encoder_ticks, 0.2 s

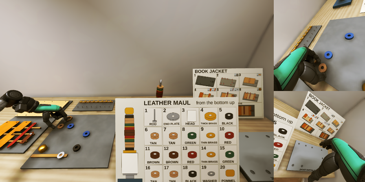R joints 89 110 -54 128 -92 79 -144, 379 -425 251, 0 0 -100, 97 -26 0, 96, tips 15 -12 123, 21 106 124, 4 106 125, -13 107 122, -28 104 102. L joints 52 65 -34 65 101 -75 -46, 537 457 35, -12 -13 -98, -80 60 2, 24, tips 15 -20 124, 15 -74 126, 6 -43 74, -10 -40 66, -21 -39 60. Torso joints 227. Base. Camera 159 6 464, 87 6 -49, 7 -100 -1
3055,3298,1429,3503,999,2942,410,96,15,-12,123,21,106,124,4,106,125,-13,107,122,-28,104,102,2636,2783,1662,2792,3196,1198,1523,24,15,-20,124,15,-74,126,6,-43,74,-10,-40,66,-21,-39,60,227,0,0,2048

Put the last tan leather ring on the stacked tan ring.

3055,3298,1429,3503,999,2942,410,96,15,-12,123,21,106,124,4,106,125,-13,107,122,-28,104,102,2631,2780,1662,2789,3196,1202,1518,23,15,-20,124,15,-74,126,6,-43,74,-10,-40,65,-21,-39,59,227,0,0,2048
